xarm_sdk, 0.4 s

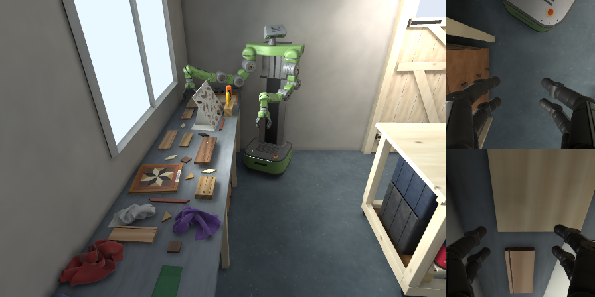R 502 -591 904, 10 5 -99, -41 91 0, 100, tips 19 -58 147, 18 58 147, -18 58 147, -18 -57 146. L 462 99 733, -1 1 -100, -47 88 1, 60, tips 18 38 146, 18 -38 147, -18 -38 147, -18 38 147. Base. Camera 2372 782 1729, -75 -42 -51, -47 88 -5
right.set_servo_cartesian([502.4, -591.4, 904.1, 179.8, 6.4, -155.5])
right.set_gripper_position(672)
right.move_thumb(18.7, -57.9, 146.6)
right.move_index(18.4, 57.7, 146.5)
right.move_middle(-18.4, 57.9, 146.8)
right.move_ring(-18.4, -57.5, 146.4)
left.set_servo_cartesian([462.3, 98.9, 732.6, 179.5, -0.2, -152.0])
left.set_gripper_position(406)
left.move_thumb(18.3, 38.0, 146.5)
left.move_index(18.4, -38.2, 146.7)
left.move_middle(-18.4, -38.0, 146.8)
left.move_ring(-18.4, 38.2, 147.0)
base.move(0.0, 0.0, 0.0)

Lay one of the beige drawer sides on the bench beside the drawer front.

right.set_servo_cartesian([564.0, -567.1, 885.8, 180.1, 6.6, -155.5])
right.set_gripper_position(675)
right.move_thumb(18.7, -58.1, 146.6)
right.move_index(18.4, 58.1, 146.5)
right.move_middle(-18.4, 58.3, 146.8)
right.move_ring(-18.4, -58.1, 146.4)
left.set_servo_cartesian([462.1, 98.8, 732.6, 179.6, -0.2, -152.0])
left.set_gripper_position(403)
left.move_thumb(18.2, 37.9, 146.5)
left.move_index(18.4, -38.7, 146.9)
left.move_middle(-18.4, -38.3, 147.1)
left.move_ring(-18.4, 38.1, 147.1)
base.move(0.1, 0.1, 0.0)
